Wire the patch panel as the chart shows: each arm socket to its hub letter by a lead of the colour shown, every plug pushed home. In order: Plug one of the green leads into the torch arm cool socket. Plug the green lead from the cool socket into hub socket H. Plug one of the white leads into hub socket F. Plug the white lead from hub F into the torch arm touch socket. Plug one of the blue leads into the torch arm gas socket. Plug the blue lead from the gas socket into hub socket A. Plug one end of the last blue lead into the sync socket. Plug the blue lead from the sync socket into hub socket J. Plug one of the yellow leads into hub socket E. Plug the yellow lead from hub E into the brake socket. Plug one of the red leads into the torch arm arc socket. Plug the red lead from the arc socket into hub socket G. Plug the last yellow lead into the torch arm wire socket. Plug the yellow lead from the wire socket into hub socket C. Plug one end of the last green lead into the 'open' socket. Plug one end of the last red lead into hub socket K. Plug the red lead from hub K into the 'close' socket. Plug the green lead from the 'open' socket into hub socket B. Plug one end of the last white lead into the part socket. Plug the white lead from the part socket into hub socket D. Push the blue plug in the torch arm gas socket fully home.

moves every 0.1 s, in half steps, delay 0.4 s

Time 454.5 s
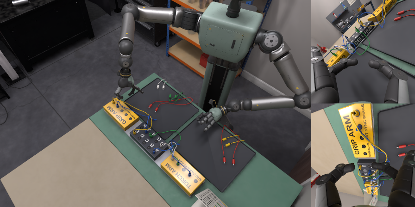C554 R456771451493596471575524561036t500472629i523601630m500526630r477603629e463691543 L562796428409527469492563577023t500521629i523399630m500481631r477398629e697747434

B512532530
B507519518
hold
hold
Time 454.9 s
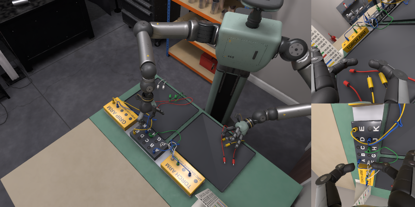C554 R488770413496596471566524571036t500472629i523601630m500526630r477603629e480691506 L596796404414527457482563575023t500521629i523399630m500481631r477398629e727748430

hold
hold
hold
hold
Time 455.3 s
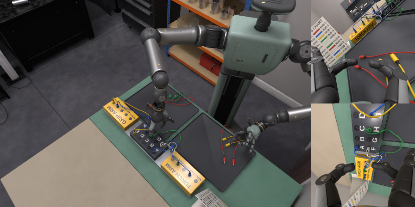C554 R495770406497596471564524573036t500472629i523601630m500526630r477603629e484691499 L603796401415527454479563575023t500521629i523399630m500481631r477398629e734748430

hold
hold
hold
hold
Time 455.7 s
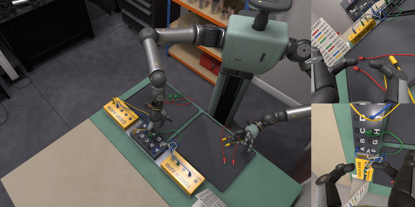C554 R494771406497596471564524573036t500472629i523601630m500526630r477603629e484691498 L603796401415527454479563575023t500521629i523399630m500481631r477398629e734748430

L499498498483506484500
L496496493465512467500
L494494490452518453500
L492494490444524443500e483472467
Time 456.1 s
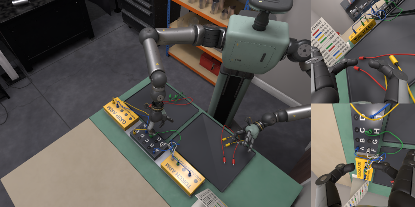C554 R494771406497596471564524573036t500472629i523601630m500526630r477603629e484691499 L602796401415527454479563575023t500521629i523399630m500481631r477398629e734748430

L491494487444528441500e479464460
L491494487445532439500
L493496488447534440500
L492494490448538442500
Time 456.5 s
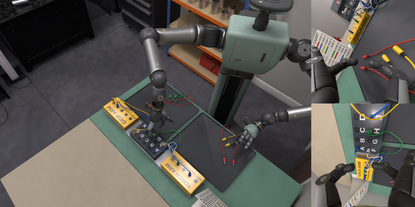C554 R494771406497596471564524573036t500472629i523601630m500526630r477603629e484691498 L601796399420538453513586549023t500521629i523399630m500481631r477398629e731744425

L490494489450542441500e459454455
L491496487452542441500e452448451
L491496487454546442500e448446452
L493496488456548442500e443444455
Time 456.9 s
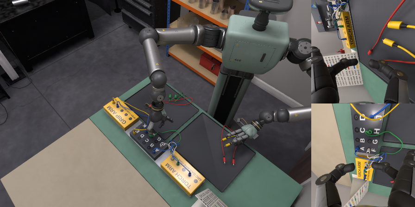C554 R494771406497596471564524573036t500472629i523601630m500526630r477603629e484691499 L599795396428553454559581501023t500521629i523399630m500481631r477398629e726736417

L493496488458552443500e436440458
L492496490462552444500e429442462
L492496490465556442500e424440465
L492498490466558443500e420440473
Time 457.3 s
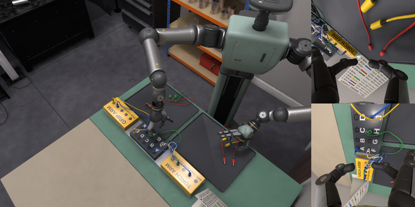C554 R494771406497596471564524573036t500472629i523601630m500526630r477603629e484691499 L597795393439566455578541453023t500521629i523399630m500481631r477398629e715725407

L493496488470560445500e427442478
L495496488474562446500e430444485
L495496488476562447500e426446491
L493496486478566447500
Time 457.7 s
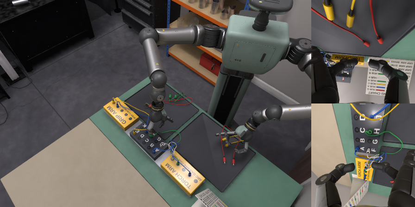C554 R494771406497596471564524573036t500472629i523601630m500526630r477603629e484691499 L595795390451577459556491418023t500521629i523399630m500481631r477398629e700712400

L495500486480568448500
L495504488483568451500
L495508488487570452500
L493510486488572454500e430470510
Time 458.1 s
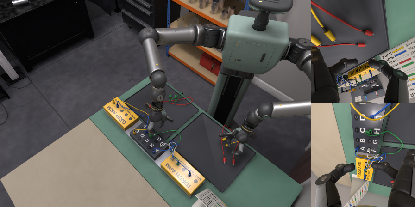C554 R494771406497596471564524573036t500472629i523601630m500526630r477603629e484691499 L594795387466586463501461408023t500521629i523399630m500481631r477398629e685700398

L493514486492574455500e429472514
L493516486496574456500
L493514486500576457500
L495514486502576457500
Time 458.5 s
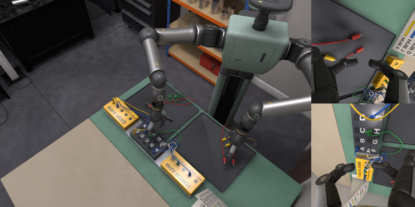C554 R494771406497596471564524573036t500472629i523601630m500526630r477603629e484691499 L592797384480593468440463429023t500521629i523399630m500481631r477398629e670692400

L496512489503568464500
L496512491505558470500
L498508493505542479500
L499504496503528486500
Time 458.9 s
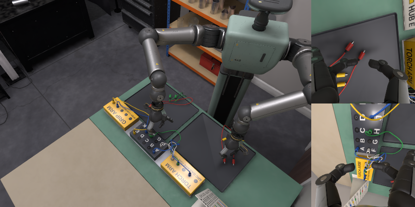C554 R494771406497596471564524573036t500472629i523601630m500526630r477603629e484691499 L591800380496597475404489476023t500521629i523399630m500481631r477398629e655689404

L502500499501514494500
hold
hold
hold
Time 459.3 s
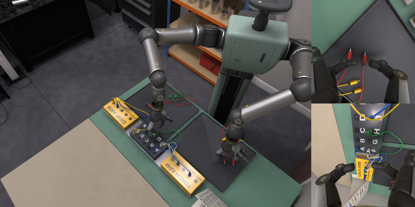C554 R494771406497596471564524573036t500472629i523601630m500526630r477603629e484691499 L590803379505598478401507509023t500521629i523399630m500481631r477398629e646688407

hold
hold
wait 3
L503518505500498500500
L502536507500496500500
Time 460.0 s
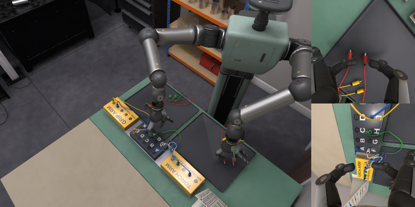C554 R494771406497596471564524573036t500472629i523601630m500526630r477603629e484691499 L590803379505598479401507511023t500521629i523399630m500481631r477398629e646688407

L501548506500496500500e493554494
L501548504
L503542503
L501526502
L503512503
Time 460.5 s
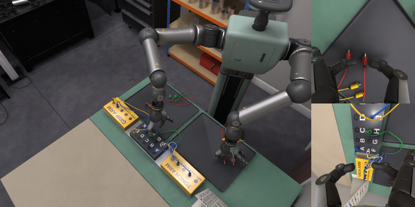C554 R494771406497596471564524573036t500472629i523601630m500526630r477603629e484691499 L589809379506598479401508509023t500521629i523399630m500481631r477398629e645695407

L505508503500498500500
Lt500501502
hold
Lm500502500
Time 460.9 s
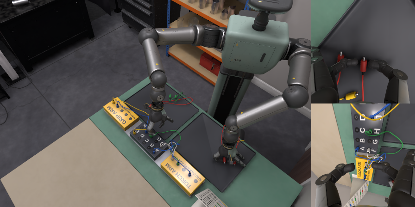C554 R494771406497596471564524573036t500472629i523601630m500526630r477603629e484691499 L589815379505598479401507509022t500520627i523399630m500481631r477398629e644699406

Lt500497502m500505500
hold
Lm500505500
Lt500498501m500505500
Lt500498501m500505500
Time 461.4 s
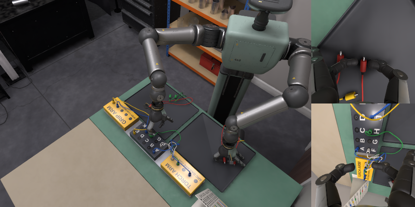C554 R494771406497596471564524573036t500472629i523601630m500526630r477603629e484691498 L589815379505598479401507508021t500520627i523399630m500482631r477398629e644700406

Lm500505500
Lt500499500i500499499m500505497r500501501
Lt500492496i500502501m500515490r500505504
Lt500486492i500505504m500523482r500506505
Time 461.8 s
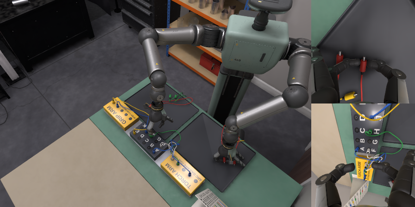C554 R494771406497596471564524573036t500472629i523601630m500526630r477603629e484691499 L589815380505598479401507508012t500517627i523399630m500487630r477398629e644700406

Lt500485491i500506505m500524481r500506505
L508504502t500484492i500505504m500525483r500506505
Li500504503r500506505
Lt500484492r500506505
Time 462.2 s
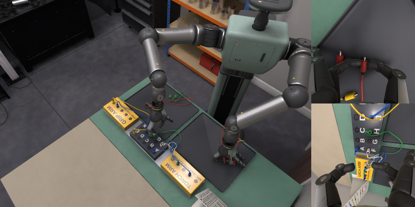C554 R494771406497596471564524573036t500472629i523601630m500526630r477603629e484691498 L589816380505598479401507508008t500516626i523402633m500490629r477400631e644700406

Lt500484491i500503502m500525482r500506505
hold
Lr500507505
Li500501500r500509506
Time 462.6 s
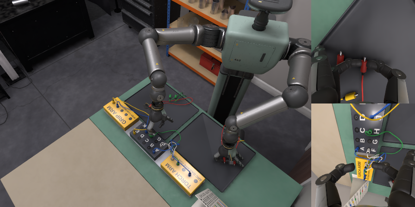C554 R494771406497596471564524573036t500472629i523601630m500526630r477603629e484691499 L589816380506598479401507508007t500515626i523408638m500491629r477402633e644700406

hold
R506498499500496500500 L504504501i500503501r500506505
R527500492498480501500 L502498500i500505503r500507505
R551502483493462504500 L501490502i500507503
R574504476490446508500 L501478502
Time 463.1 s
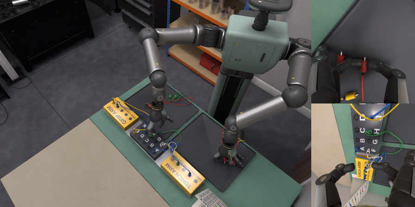C554 R494771406497596471564524573036t500472629i523601630m500526630r477603629e484691498 L590815380506598479401508508006t500515626i523412640m500491629r477403634e643700407

R587506473487436509500 L504466501t500485491i500504502m500523483r500507504
R593506471485430511500 L504452501t500488494i500506503m500519488r500507504
R593506471481430512500e508500475 L502444500499498504500t500492496i500507503m500514492r500507504
R593506471478432513500 L500454498497490514500t500493497i500504502m500511494r500507504
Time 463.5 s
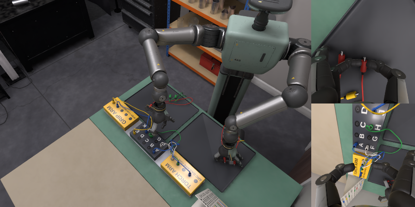C554 R501771403502595468547528584036t500472629i523601630m500526630r477603629e485692497 L590814380506598479401508508006t500515627i523418643m500491629r477407637e644698406

R591504470478434515500 L501468494495480528500r500507503
R591506470478434515500 L500470490496470542500i500498499m500512493
R592506469475436517500 L499466487498464551500
R594506469471436518500e515504463 L499464487503464554500t500491496i500498499m500513492r500501501
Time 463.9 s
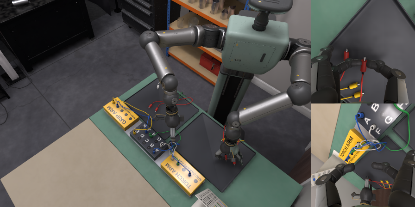C554 R521773396512591460497541591036t500472629i523601630m500526630r477603629e486692492 L589804379504597478400505506007t500515627i523425646m500491630r477416642e649691405

R591504470469436519500e518502461 L498466489505464555500t500491495
R589506472469440519500 L496470489509466556500t500490494m500516490
R587506472468442521500 L496472489511468556500t500488493m500519487
R589506470466442523500 L497474487516470555500t500486492m500521485e594550504
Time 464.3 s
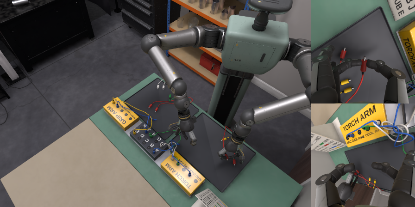C554 R542775389523585453450552569036t500472629i523601630m500526630r477603629e489693484 L588797377478594474405473483008t500516628i523424646m500490630r477422645e672692400

R589506470464444522500 L499476487518472554500t500485490m500523482e584552510
R580506474466450521500 L499478487519476550500t500484489m500526480e575554514
R567506479471460518500 L500482492518482543500e556550515
R547500485476472513500 L498482493513488532500
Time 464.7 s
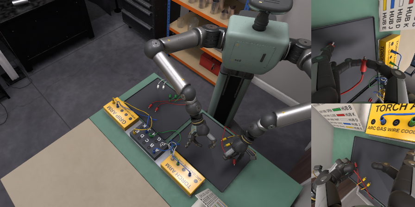C554 R561776381534578447419552525036t500472629i523601630m500526630r477603629e494694475 L586791374449581471431441458007t500515628i523423645m500490630r477422645e694701399

R530502493484480508500 L499490498507494520500
R515498497493490504500 L498492500504498511500t500485491m500524483
R504500501 L500498502t500489493i500502501m500519487r500502500
Lt500492495i500504502m500514492r500503501
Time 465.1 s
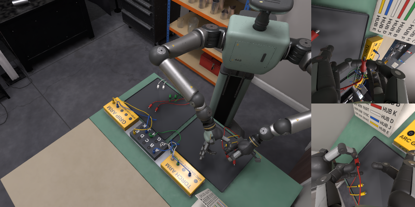C554 R578777375542570443410540484036t500472629i523601630m500526630r477603629e499696466 L585786371429563470463430439006t500514627i523423645m500490630r477422645e707710402

Lt500494496i500502501m500512493
Li500500499r500501500
Lt500493496i500498499r500499499
L500498502
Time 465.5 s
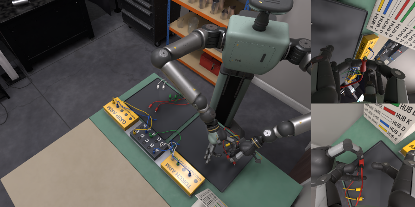C554 R581777374544569442410536476036t500472629i523601630m500526630r477603629e500696465 L585785370425559471469429437007t500514627i523424646m500490630r477424646e709711403

L499498504
L499498504
hold
hold
R508512500494502499500t500502500m500499500
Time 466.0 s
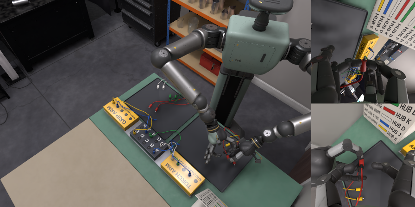C554 R581777374544569442410537476036t500472629i523601630m500526630r477603629e500696465 L585785370425559471469429437007t500515627i523424646m500490630r477424645e708711403

R517524496490502498500t500505500m500496500
R517526496490502498500
R514520495493502496500m500496500
R509514498t500503500m500496500
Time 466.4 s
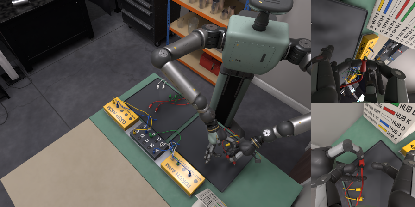C554 R581778374544568441410537476036t500473629i523601630m500526630r477603629e500698465 L585785371425559471469429437007t500515627i523423646m500490630r477424645e708712403

R504508499m500496500
Rt500503500m500496501
R501498502t500503500m500496501
Rt500503500m500495500
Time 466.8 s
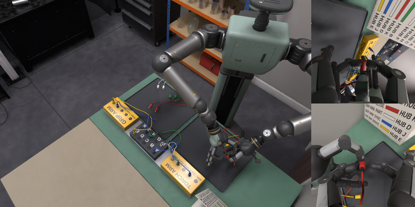C554 R584783373544564437411537475027t500477629i523601630m500521630r477603629e501703463 L585785370425559471469429437007t500515627i523423646m500490630r477424645e708712403

R501498502t500504500m500495500
Rt500504500m500495500
Rt500504500m500495500
Rt500504500m500495500
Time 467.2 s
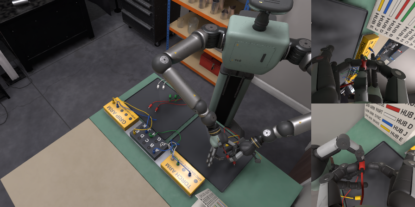C554 R585784373544564437411537475019t500480629i523601630m500517631r477603629e501703463 L585785371425559471469429437007t500515627i523423646m500490630r477424645e708712403

Rt500500499m500499499
Rt500506495i500499500m500489493r500497502
Rt500513491i500497503m500479485r500494505
Rt500518488i500494505m500473479r500494505
Rt500517489i500494505m500474480r500494505
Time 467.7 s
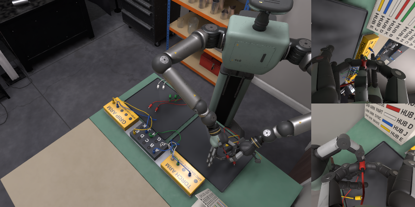C554 R585784373544564437411537475011t500483630i523601630m500512631r477603629e501703463 L585785370425559471469429437007t500515627i523423646m500490630r477424645e708712403

Rt500518488i500494505m500473479r500494505
R500498502i500495504r500493505 Lt500494497i500499500m500509495r500499500
Ri500496503r500493504 Lt500498499m500503499
Rr500493504 Lt500501500i500501500m500501500r500501500
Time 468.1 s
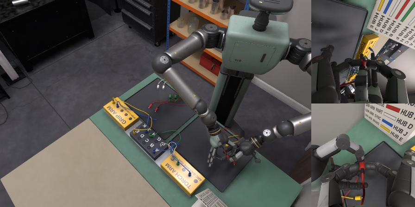C554 R585784372544564437411537475008t500484628i523596635m500510630r477597634e501703463 L585785371425559471469429437007t500515627i523423646m500490630r477424645e708711403

Rr500493504 Li500501500m500500499r500501500
Rr500493504 Lt500501500m500500499
Rm500472478r500493504 Lm500499500
Lt500503500i500496499m500497500r500496499
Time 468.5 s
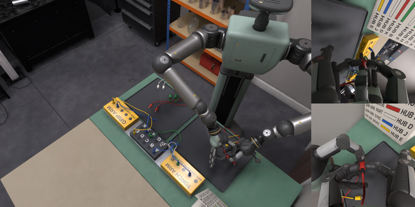C554 R585784372544564437411537475008t500485629i523591639m500510630r477590639e501703463 L585785371425559471469429437008t500515628i523422646m500490631r477423645e708711403

Lt500507500i500489495m500492500r500490495
Lt500507501i500486492m500492500r500483491
L500498502t500503501i500484489m500495500r500483490
Lt500500501i500485490r500485490
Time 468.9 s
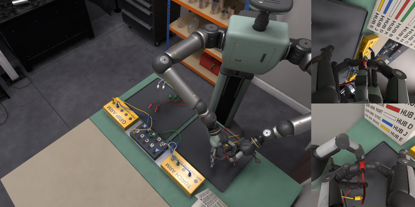C554 R585784372544564437411537475008t500485629i523590640m500510630r477581644e501703463 L585785371425559471469429437012t500517628i523423646m500488631r477424645e708711403

Lt500498501i500489492r500491493
Lr500495495
Li500497497r500497497
hold
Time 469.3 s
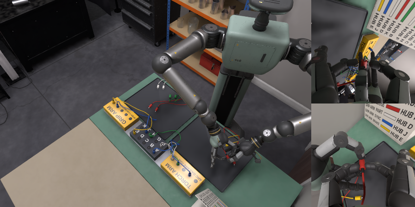C554 R585784372544564437411537475008t500485629i523590640m500510631r477579645e501703463 L585785370425559471469429437025t500523628i523407636m500481631r477405636e708712403

hold
R501498502 L501498502
L510494502
R501498504 L519488505
